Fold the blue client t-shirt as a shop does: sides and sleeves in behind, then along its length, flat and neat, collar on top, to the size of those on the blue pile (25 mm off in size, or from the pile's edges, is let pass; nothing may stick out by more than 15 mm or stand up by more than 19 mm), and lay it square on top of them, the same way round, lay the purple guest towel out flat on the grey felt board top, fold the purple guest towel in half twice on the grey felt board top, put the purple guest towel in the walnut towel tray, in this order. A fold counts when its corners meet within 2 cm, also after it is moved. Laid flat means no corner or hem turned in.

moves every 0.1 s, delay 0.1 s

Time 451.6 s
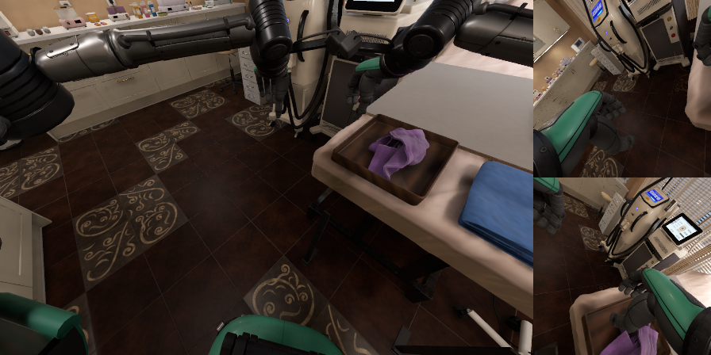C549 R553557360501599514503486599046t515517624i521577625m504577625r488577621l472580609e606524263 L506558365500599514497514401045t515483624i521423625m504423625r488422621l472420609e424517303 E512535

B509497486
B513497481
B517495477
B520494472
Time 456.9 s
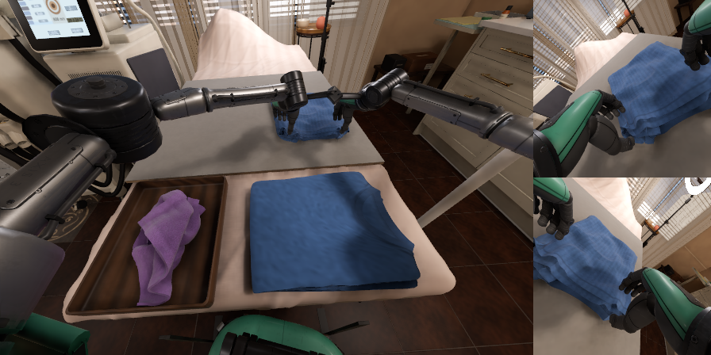C548 R559588389499598518495482598050t515515624i521579625m504579625r488580621l472581610e589539276 L516588389499598519504519402050t515485624i521421625m504421625r488421621l472418609e446532308 E512535

hold
hold
R501506498 L500507499
R501513497 L500513498
R501512498 L501512498
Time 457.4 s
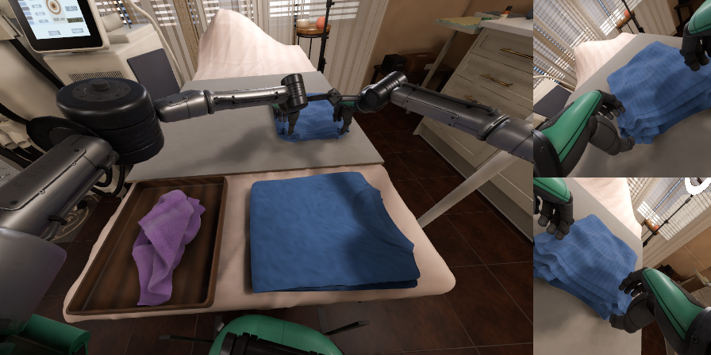C548 R560589389499598519495481598050t515515624i521579625m504579625r488580621l472581610e590540276 L516589389499598519504519402050t515485624i521421625m504421625r488421621l472418609e447533308 E512535

hold
hold
R500499499
hold
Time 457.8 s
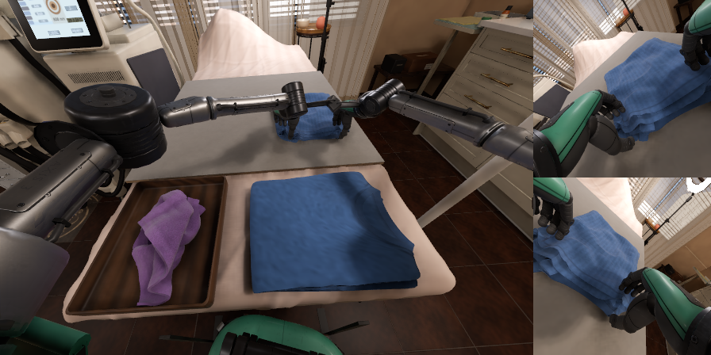C548 R560592388499598519495481598050t515514624i521579625m504579625r488580621l472581610e590542275 L517592388499598519504519402050t515485624i521421625m504421625r488421621l472418609e447535308 E512535

hold
hold
R500504499 L500504499
R500508499 L499508499
R500507500 L500507500
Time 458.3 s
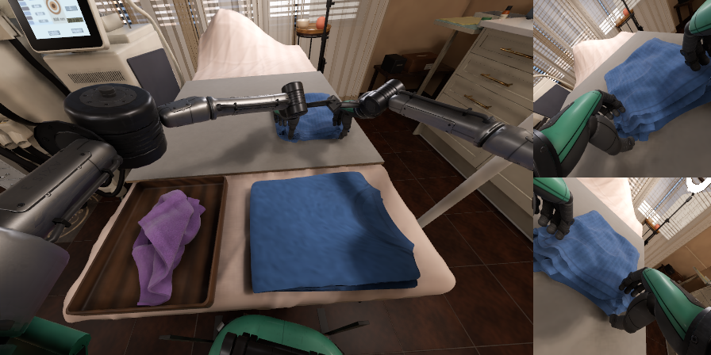C548 R560593388499598519495481598050t515514624i521579625m504579625r488580621l472581610e590542275 L517593388499598519504519402050t515485624i521421625m504421625r488421621l472418609e447535308 E512535

L500503500
hold
hold
hold
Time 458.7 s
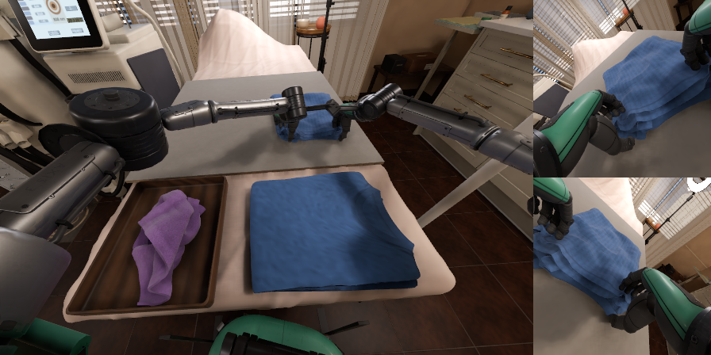C548 R560595388499598518495481598050t515514624i521579625m504579625r488580621l472581610e590543275 L516595388499598519504519402050t515485624i521421625m504421625r488421621l472418609e447536308 E512535

R500502500 L500501500
R500503500 L500502500
L500502500
hold
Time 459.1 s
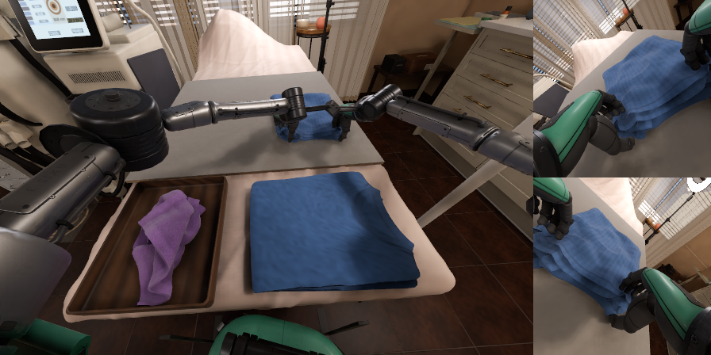C548 R560595388499598519495481598050t515514624i521579625m504579625r488580621l472581610e589543276 L516595388499598519504519402050t515485624i521421625m504421625r488421621l472418609e447536308 E512535

Rm499500500
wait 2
R500503500 L500501500
R500504500 L500502500
Ri501501500 L500502500
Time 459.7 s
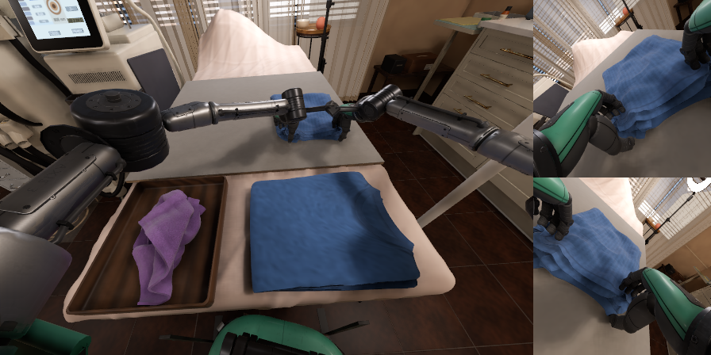C548 R560595389499598519495481598050t515515624i521579625m504579625r488580621l472581610e589543276 L516596388499598519504519402050t515485624i521421625m504421625r488421621l472418609e447536308 E512535

hold
R500504500
Rm501500500
Lm500499501
Rt501499501
L500501500
Ri499500500 L500503500
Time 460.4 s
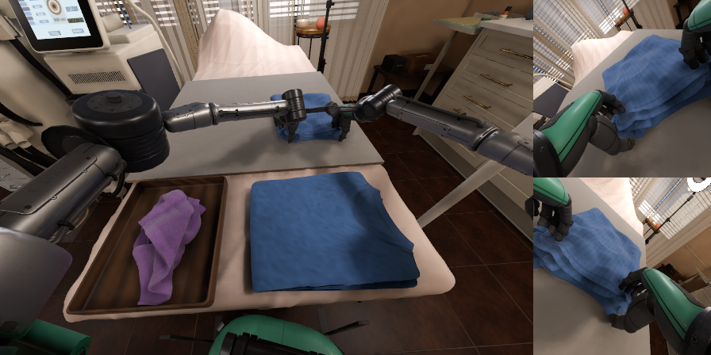C548 R560595389499598518495482598050t515515624i522580625m504579625r488580621l472581610e589543276 L517596388499598519504519402050t515486624i521421625m504420626r488421621l472418609e448537308 E512535

Rt501498500i499499500
Lm500501499
hold
Rm499500500
Rt502497500
Lt501501500
L500503501
Ri501500500 L500505501
hold
